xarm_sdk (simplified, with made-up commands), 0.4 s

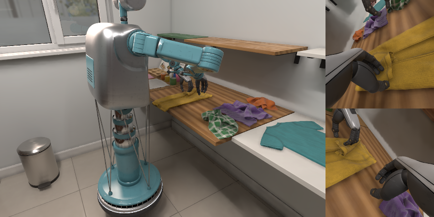R 477 -165 882, 9 3 -100, 94 34 9, 26, tips 15 26 124, 21 67 125, 4 68 125. L 520 59 817, 0 0 -100, -47 88 0, 30, tips 15 -24 124, 21 -69 126, 4 -69 125. Base. Camera -339 -1116 1328, 45 79 -41, 87 -50 -2
right.set_servo_cartesian([477.5, -165.2, 882.2, 174.7, -0.1, 109.9])
right.set_gripper_position(232)
right.move_thumb(15.1, 26.2, 124.4)
right.move_index(20.9, 67.4, 125.0)
right.move_middle(3.9, 67.6, 125.3)
left.set_servo_cartesian([520.4, 59.4, 816.9, -180.0, -0.2, -152.2])
left.set_gripper_position(265)
left.move_thumb(15.0, -24.4, 124.2)
left.move_index(20.9, -69.2, 125.7)
left.move_middle(4.0, -69.4, 125.2)
base.move(0.0, 0.0, 0.0)

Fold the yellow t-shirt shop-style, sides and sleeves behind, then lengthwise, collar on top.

right.set_servo_cartesian([474.8, -168.2, 882.5, 174.7, -0.1, 109.9])
right.set_gripper_position(230)
right.move_thumb(15.2, 26.0, 124.5)
right.move_index(20.9, 67.2, 125.0)
right.move_middle(3.9, 68.1, 125.1)
left.set_servo_cartesian([520.1, 59.4, 804.2, -179.9, -0.1, -152.2])
left.set_gripper_position(266)
left.move_thumb(15.2, -24.3, 124.2)
left.move_index(20.9, -69.3, 125.6)
left.move_middle(4.0, -69.5, 125.2)
base.move(0.2, 0.0, 0.0)
